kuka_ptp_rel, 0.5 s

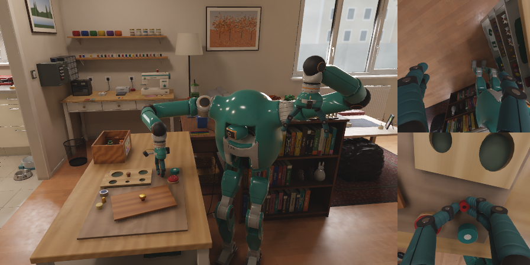R joints 68 80 -46 114 -94 90 3, 449 -312 26, -1 -1 -100, -68 -73 1, 12, tips 0 -16 146, 12 12 148, -12 13 148. L joints 131 90 -71 99 -63 115 -45, 425 325 335, 0 0 -100, 0 -100 0, 126, tips 0 75 145, 12 -74 147, -12 -74 147. Torso joints 415. Base. Camera 1417 350 662, -85 -40 -34, -42 91 -1

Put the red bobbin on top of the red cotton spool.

R: PTP_REL {A1 0.89, A2 1.22, A3 1.01, A4 0.20, A5 1.75, A6 1.18, A7 -0.45}
R: GRIP(0.0)
R: SET_thumb({thumb_x 0.0, thumb_y 9.2, thumb_z -4.6})
R: SET_index({index_x 0.0, index_y -3.4, index_z -3.2})
R: SET_middle({middle_x 0.0, middle_y -4.0, middle_z -3.3})
L: PTP_REL {A1 -0.02, A2 0.09, A3 0.00, A4 0.06, A5 0.02, A6 -0.02, A7 -0.03}
